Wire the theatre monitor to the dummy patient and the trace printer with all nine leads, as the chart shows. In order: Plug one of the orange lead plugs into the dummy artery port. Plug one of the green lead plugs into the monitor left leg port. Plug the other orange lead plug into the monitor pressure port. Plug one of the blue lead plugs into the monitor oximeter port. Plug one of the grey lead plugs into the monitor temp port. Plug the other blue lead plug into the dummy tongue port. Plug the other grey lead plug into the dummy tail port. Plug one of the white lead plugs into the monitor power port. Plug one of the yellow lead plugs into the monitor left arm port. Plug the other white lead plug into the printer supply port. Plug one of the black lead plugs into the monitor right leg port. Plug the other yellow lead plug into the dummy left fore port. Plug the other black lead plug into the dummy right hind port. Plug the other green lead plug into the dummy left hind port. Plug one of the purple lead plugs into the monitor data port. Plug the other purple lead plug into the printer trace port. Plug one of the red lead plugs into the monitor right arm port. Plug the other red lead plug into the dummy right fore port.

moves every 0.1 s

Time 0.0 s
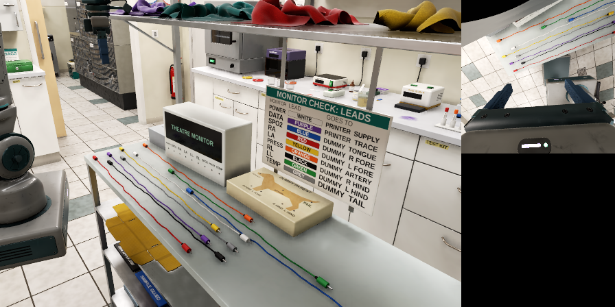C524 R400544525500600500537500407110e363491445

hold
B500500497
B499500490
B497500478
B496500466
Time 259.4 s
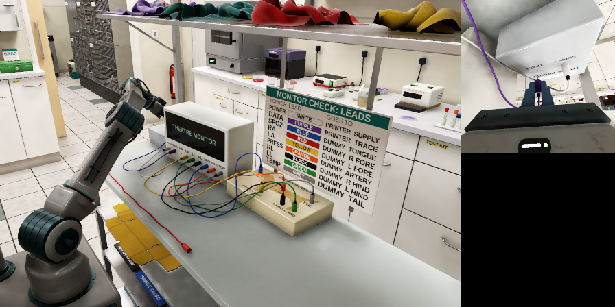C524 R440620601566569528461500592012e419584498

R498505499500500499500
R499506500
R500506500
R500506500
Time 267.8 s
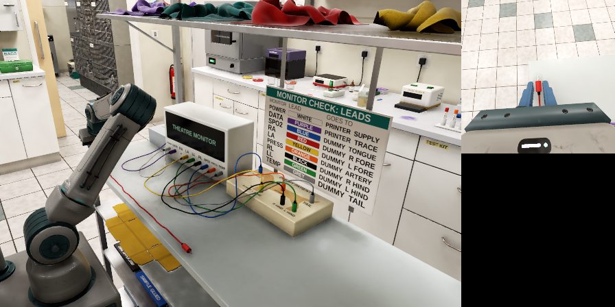C524 R365637559465583544578500562019e436563465

hold
hold
R500500500
R500502501
R500505501500500501500
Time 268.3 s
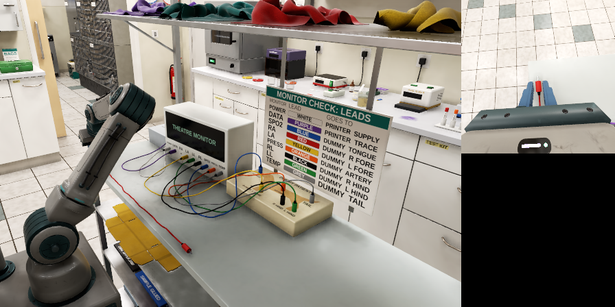C524 R365637559465582545579500562019e435563465

R500506500
R500507499
R500506500500499500500
R500506500
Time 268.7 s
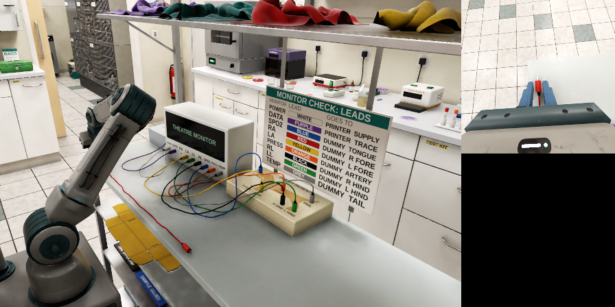C524 R365640559464582545578500562019e436564465

R500506500
R500506499
R500506500
R501506500
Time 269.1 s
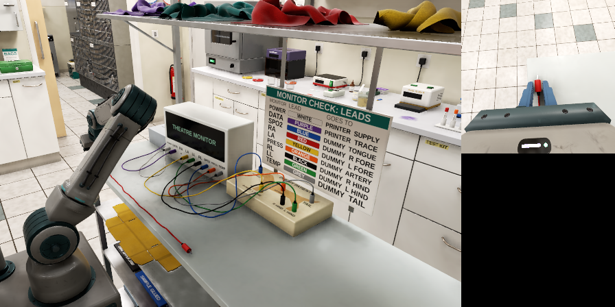C524 R365642559464582545578500562019e436564466

R500506500
R500506500
R500506500
R500505500
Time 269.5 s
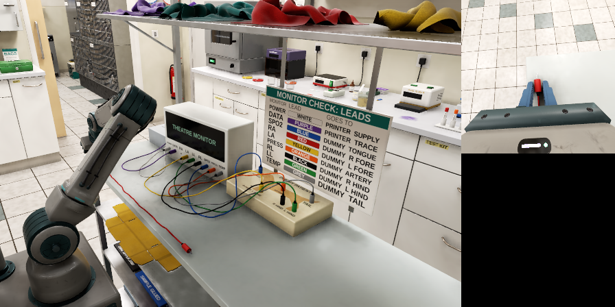C524 R365644559464582545578500562019e436565467

R500500500
hold
hold
hold
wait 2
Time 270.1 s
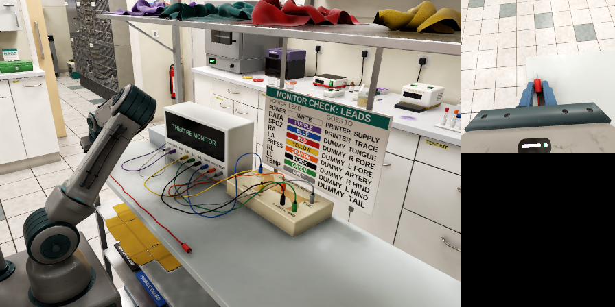C524 R365644559464582545578500562019e436565467

R500500500500500500481
hold
hold
hold
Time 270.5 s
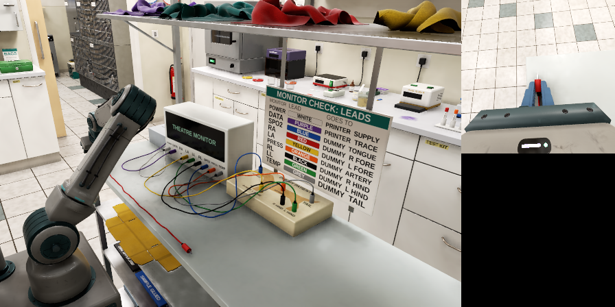C524 R365644559464582545578500562012e436564467

R501494500500501500500
R502482499500503500500
R507468499500507500500
R513457499500512500500
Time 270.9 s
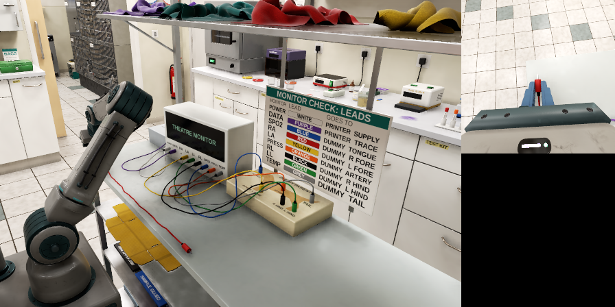C524 R367635559467582547582500557012e434562463

R520453498500516500500
R525453497500518500500e484477466
R531457496500519500500e485480467
R536462496500520500500e485482468
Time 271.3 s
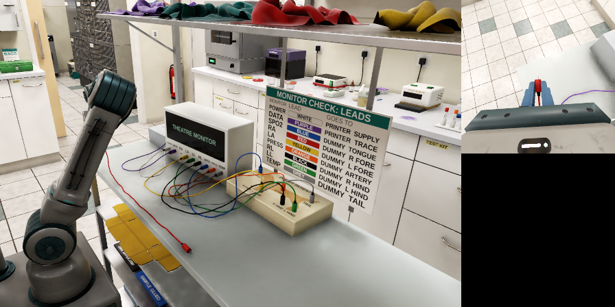C524 R378617558480582554594500535012e428552450

R542467495500520500500e485484469
R547473493500520500500e487487470
R552480491500520500500e489490472
R555489490500519499500e490492475
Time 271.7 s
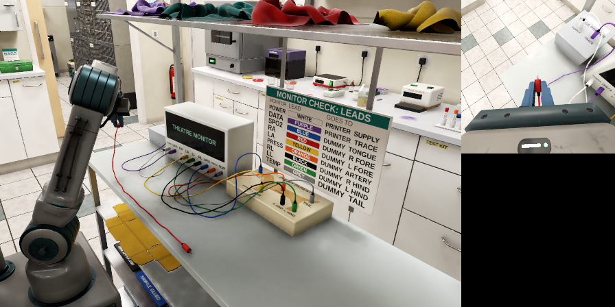C524 R398607555495582557600501507012e423547438

R557498489500519499500e490494479
R556506488500520499500e489494483
R554513487500520500500e486494488
R550519487500520500500e484494493
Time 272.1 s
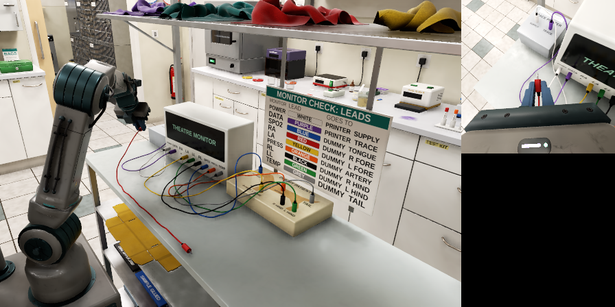C524 R417609550509582557599500484012e419545431

R545524487500520500500
R539527488500520499500
R534528489500519499500
R530528490500519499500
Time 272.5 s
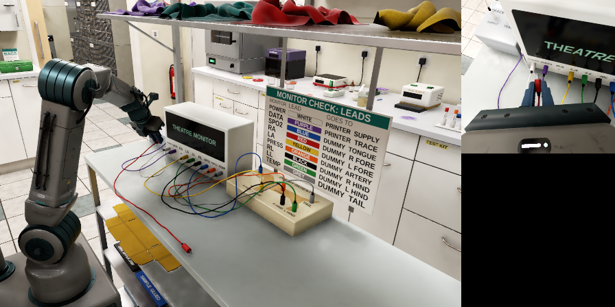C524 R435621545526582551589500455012e411543432

R527528491500520500500
R523528493500520500500
R519526496500517500500
R515521499500513499500
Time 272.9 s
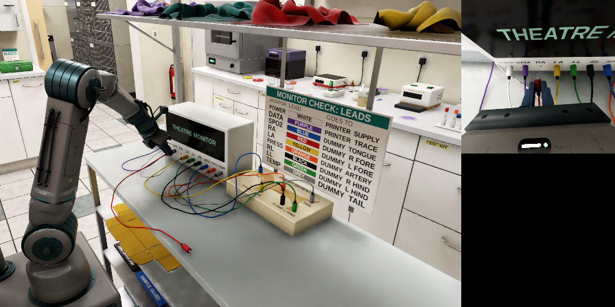C524 R444632543538582543575500434012e411543439

R510514501500508499500
R504506501500504500500
R501501500
hold
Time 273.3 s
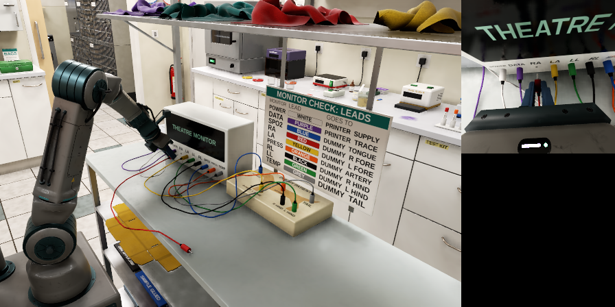C524 R446635543540582541571500430012e414545442

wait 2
R502499502
R503499503499499501500
R504499504
R504500504499500501500
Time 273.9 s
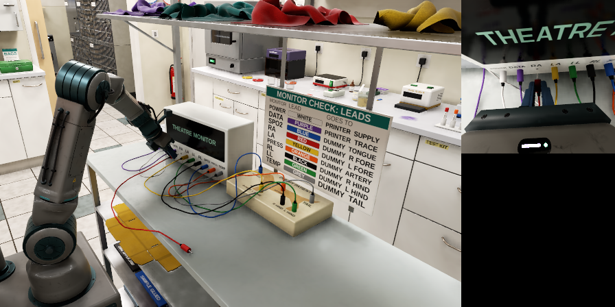C524 R447634544539583541572500431012e415545442

R504500504
R505500505
R504500504
R504500504
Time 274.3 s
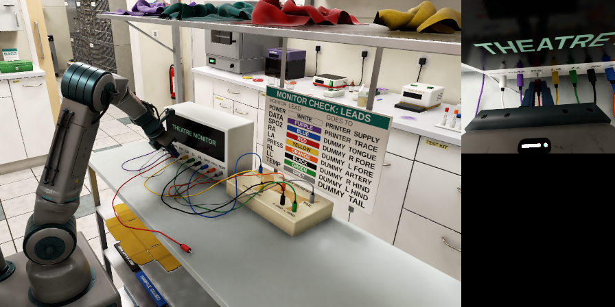C524 R449634546539583540572500430012e418546444

R504500504
R505499505
R505499506
R506499506
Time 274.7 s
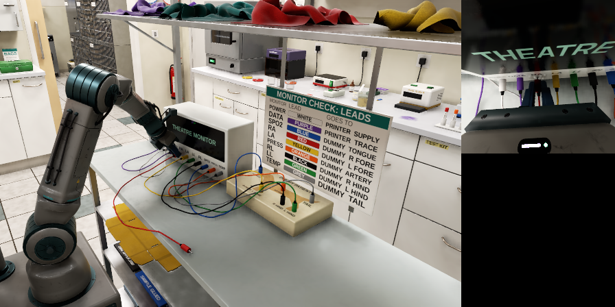C524 R450635547539583540572500430012e420547445

R506499506
R507499507e509504503
R508499509
R507499508
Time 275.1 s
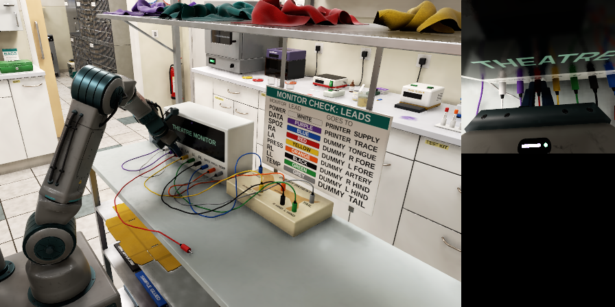C524 R451635548538584539571500430012e422549446

R500500501500500500500
R500500501501500499500
hold
hold
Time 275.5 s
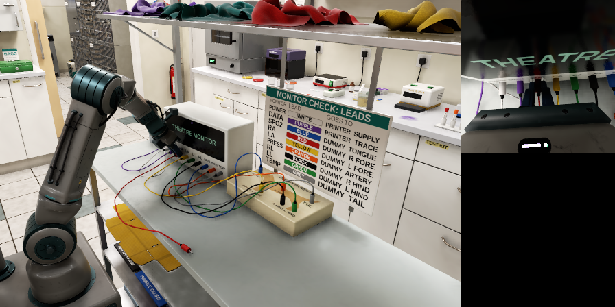C524 R451635548539583539571500430012e422548446

hold
hold
R502499501501499500500
R502499502
hold
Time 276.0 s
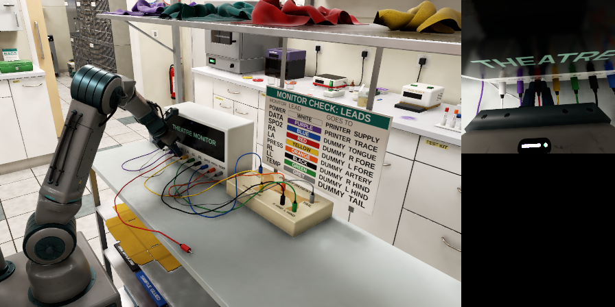C524 R451635548539583539572500430012e422548446

hold
R500499501
R499499500
R499499499
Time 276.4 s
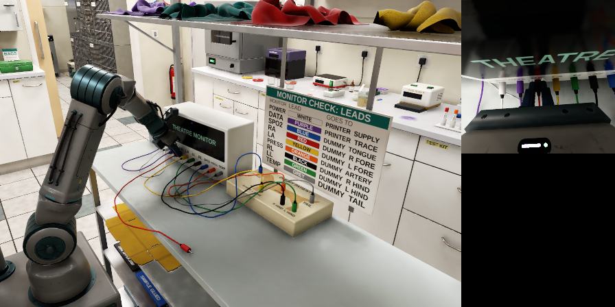C524 R451635548539583540572500430012e421548445

hold
hold
R499499499500500499510
hold
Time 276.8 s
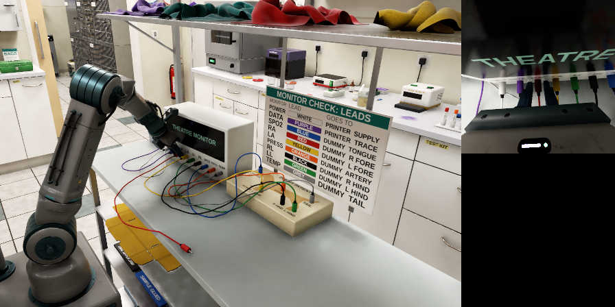C524 R451635548539583540572500430022e421548445

R499499499500500500500
hold
R500495497500502500500
R499486491501506499500
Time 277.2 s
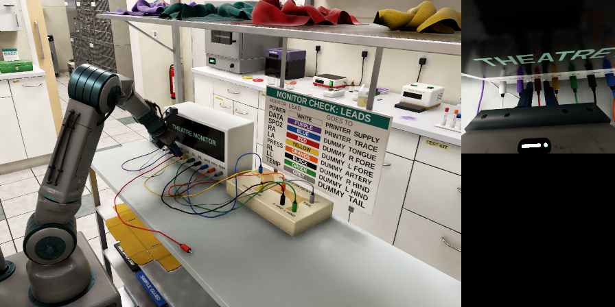C524 R451633548540583539570500429022e420548445

R500480482501511499500
R503481472501516499500
R506485465501519498500
R508489460501520498500
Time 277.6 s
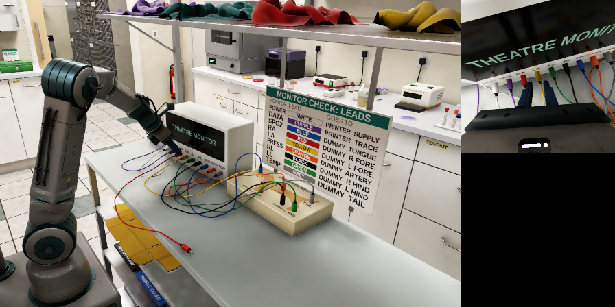C524 R452626536550581531553500415022e409543439

R508492457501520498500
R508496453501520498500
R508498449500520498500
R508499447500520498500
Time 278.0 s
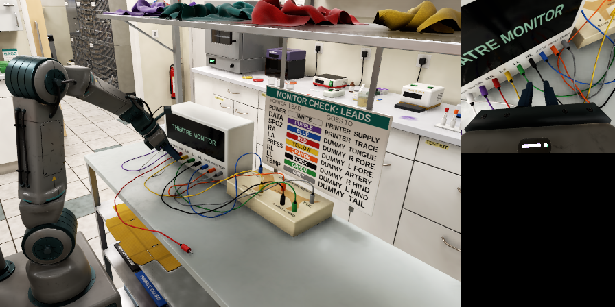C524 R455624517558579517528500404022e395540433

R509500446500520498500
R509501445500520498500
R508501443500520498500
R508502442500520498500e466503493
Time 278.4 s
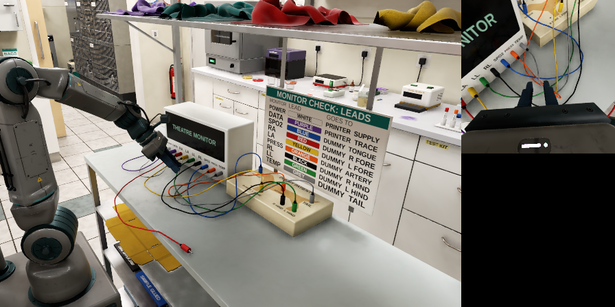C524 R459625494563578500500500400022e381540428

R508503441499520498500
R509504441499520498500
R509505441499520498500
R509505441499519498500
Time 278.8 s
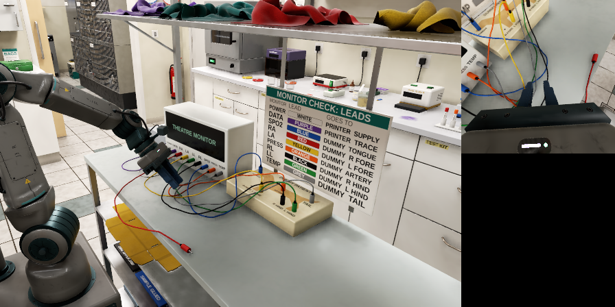C524 R462626473563576485476500403022e370541426

R510506442499519498500
R510506443499520498500
R510506444498520498500
R510507445498520498500
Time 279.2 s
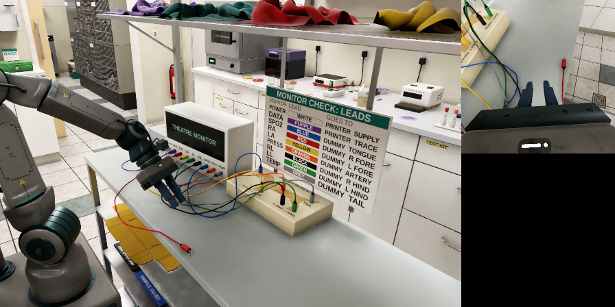C524 R466629447558574465448500414022e367542427

R511508447498520498500
R512509449498520498500
R512509454498519498500
R513510459498518498500
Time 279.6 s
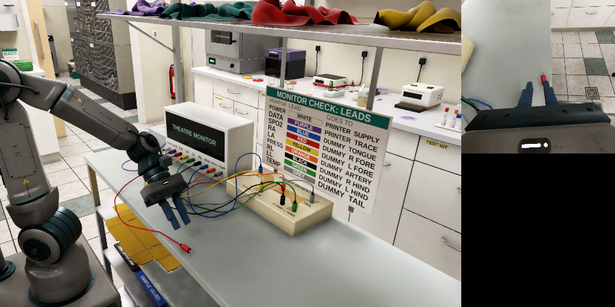C524 R471633427548572449427500431022e374540430

R512511468498516498500
R510513479499511499500
R506511489499506500500
R502506495
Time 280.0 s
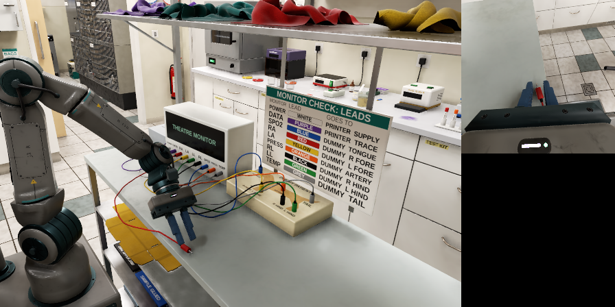C524 R474638419541570442418499442022e387539428

R501502499500501500500
hold
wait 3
R499500500
hold
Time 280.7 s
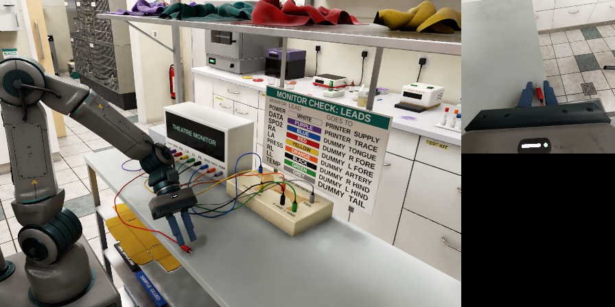C524 R474638419540571442418500443022e388539428

hold
hold
R500501500500500500503
R499502501500501499500
R498503503500503499500
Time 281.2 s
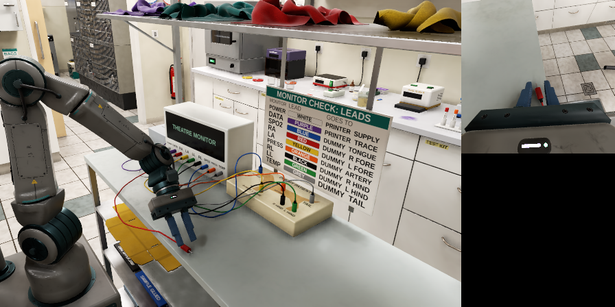C524 R474638419540570442418500443025e388539428

R497504504500504500500
R498504504500504500500
R498504503500504500500
R498505503
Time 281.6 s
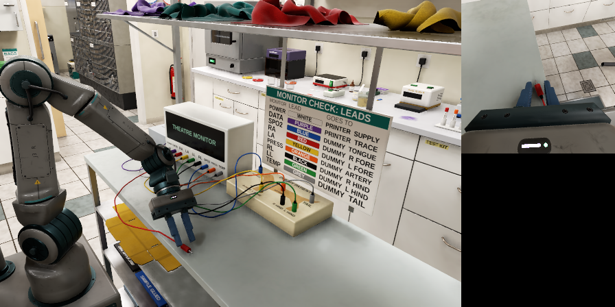C524 R473640421537570439415500448025e392539428

R499506501
R500506500
R500506500
R500506500
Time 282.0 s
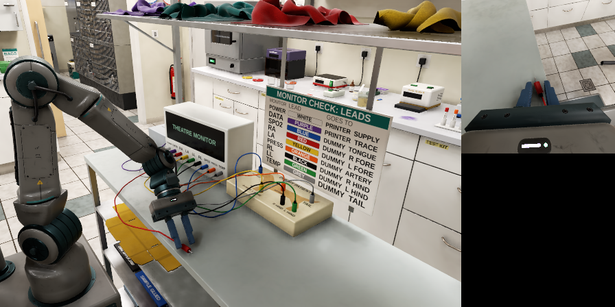C524 R473642421537570439414500448025e395540427

R500506500
R500506500
R500506500
R500500500
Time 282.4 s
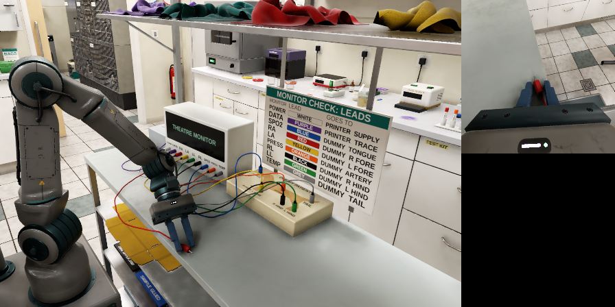C524 R473644421537570439414500448025e397540427

hold
hold
hold
hold
hold
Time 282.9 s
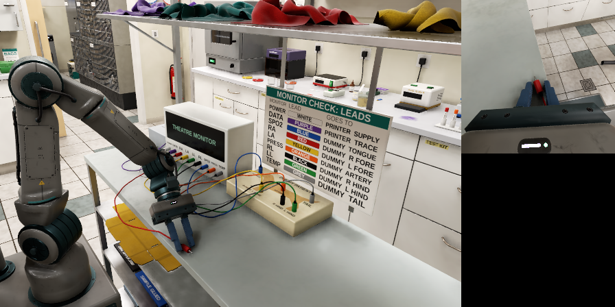C524 R473644421537570439414500448025e397540427

R500500500500500500475
hold
hold
hold
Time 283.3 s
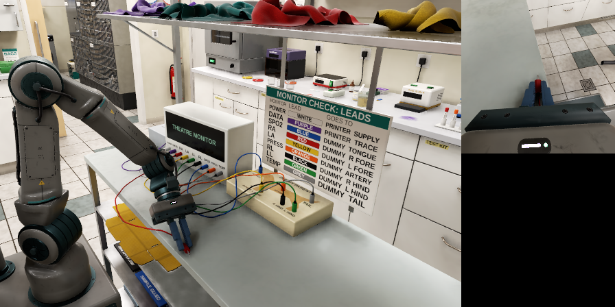C524 R473644421537570439414500448012e397540427

hold
R502493503503502502500
R505483508507504504500
R509474514512506506500
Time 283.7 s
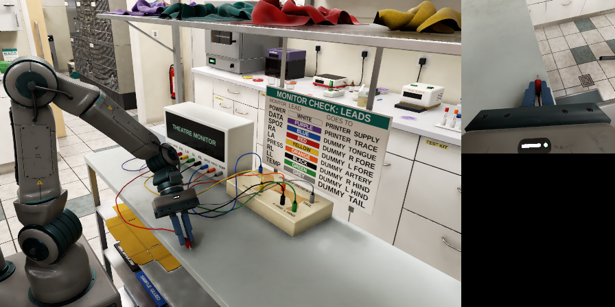C524 R474640423532575442413500451012e395540427

R512472519515507508500
R516471523516508508500
R518471525517508508500
R519471527517508507500
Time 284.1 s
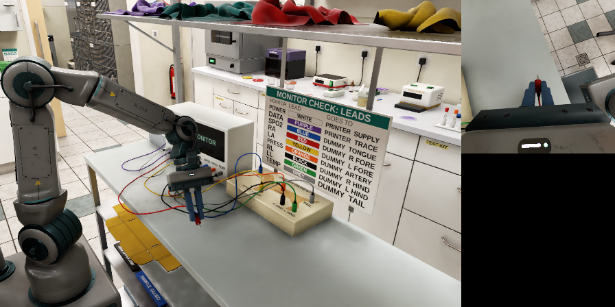C524 R480628433518589458408500461012e394540427

R520471528517508507500
R522472531517508507500
R524472534518508506500
R526472537518508505500
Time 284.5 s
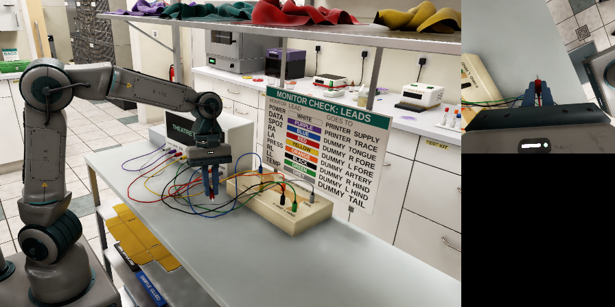C524 R489616446506598480404500472012e404541425

R528471539518508505500
R530473542518508504500
R532475544519508504500e541513495
R533478546519508503500e542515496
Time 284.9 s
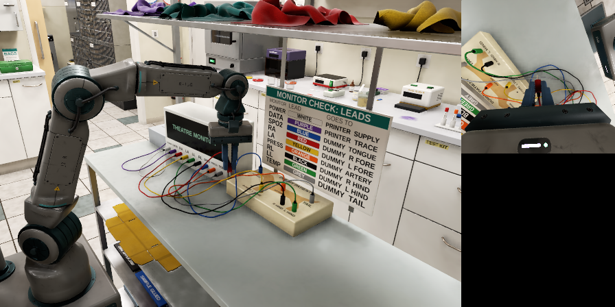C524 R502605463499600505401500483012e420545423

R534483546519509503500e542518499
R532490546519509502500e537518501
R529498543519508501500
R522504531516507500500
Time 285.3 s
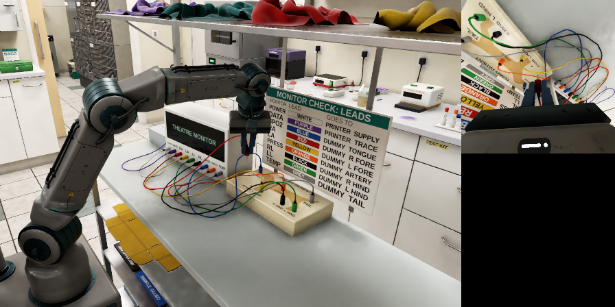C524 R514602480498595530400499494012e435552423

R513507519511505500500
R507507510508504500500
R505507507507503500500
R505508506506503500500
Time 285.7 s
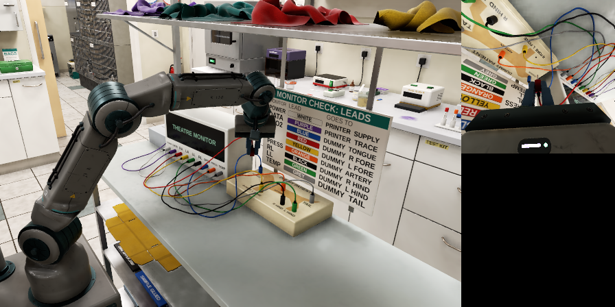C524 R517605484499591541400499500012e438553422

R504508507506503500500
R504513507509504499500
R504522506514506499500
R502530503518508499500
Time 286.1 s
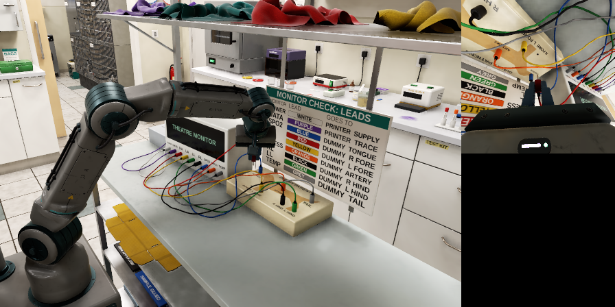C524 R519612487503584554400500506012e437553419

R500534500518508499500
R498528497514507498500e496500478
R498518497508504499500
R498509498504502499500
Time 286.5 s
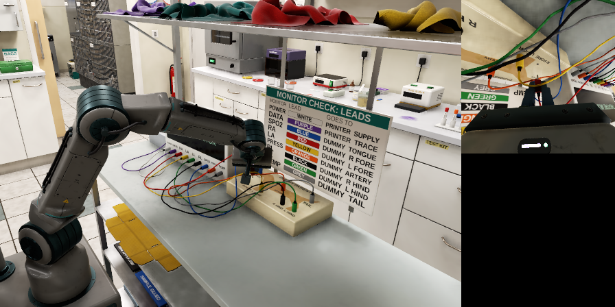C524 R518621486509574566401500514012e436553411

R499506500503501500500
R498507499503501500500
R499507499503501500500
R499505499
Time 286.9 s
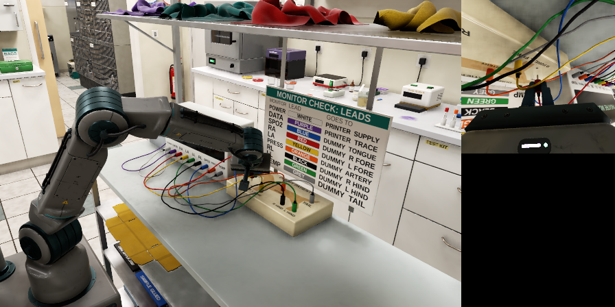C524 R518624486511571569401499516012e436553409

hold
R500501500
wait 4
R500502499501500500500
R500503497502500499500
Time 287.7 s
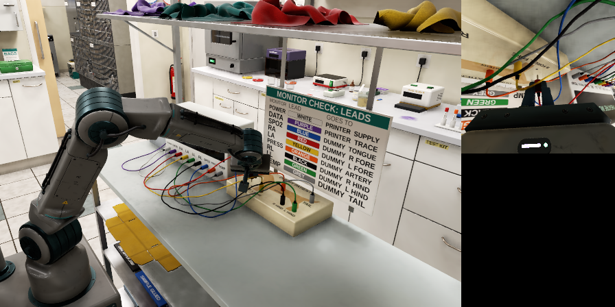C524 R518625486511571570401500516012e436554409

R500505496502500499500
R500505496
R500506499501500500500
R500506500
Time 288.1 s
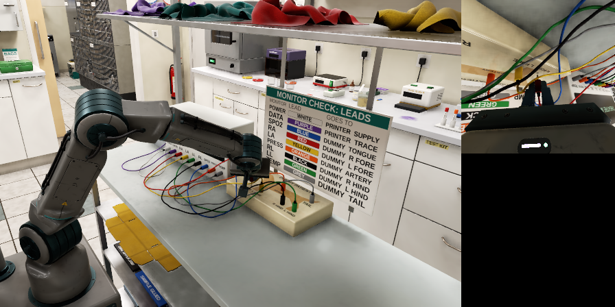C524 R517626485511570571401500516012e436554407

R500507500
R500506500
R500507500
R501508501
